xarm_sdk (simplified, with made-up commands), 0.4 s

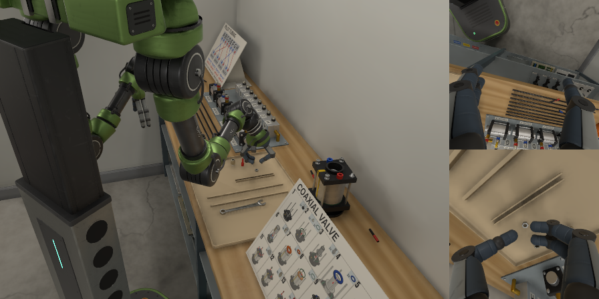R 580 -147 919, 4 1 -100, -44 90 -1, 18, tips 0 -18 129, 12 17 131, -12 17 130. L 414 321 1040, 0 0 -100, 42 91 0, 126, tips 0 75 145, 12 -74 147, -12 -74 147. Base. Camera -461 -785 1780, 66 51 -55, 61 -79 1
right.set_servo_cartesian([580.5, -147.3, 918.7, -179.6, 2.4, -153.9])
right.set_gripper_position(120)
right.move_thumb(0.0, -18.1, 129.1)
right.move_index(11.5, 17.1, 130.5)
right.move_middle(-11.5, 16.5, 130.1)
left.set_servo_cartesian([413.8, 320.6, 1040.4, 180.0, 0.1, 155.0])
left.set_gripper_position(850)
left.move_thumb(0.0, 75.2, 145.4)
left.move_index(11.5, -74.1, 146.5)
left.move_middle(-11.5, -74.1, 146.5)
base.move(0.0, 0.0, 0.0)

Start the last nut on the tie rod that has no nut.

right.set_servo_cartesian([599.1, -132.9, 910.6, -179.8, -0.1, -134.8])
right.set_gripper_position(121)
right.move_thumb(0.0, -17.3, 128.9)
right.move_index(11.5, 17.6, 130.9)
right.move_middle(-11.5, 16.0, 129.9)
left.set_servo_cartesian([413.9, 320.7, 1040.3, 180.0, 0.1, 155.0])
base.move(0.0, 0.1, 0.0)
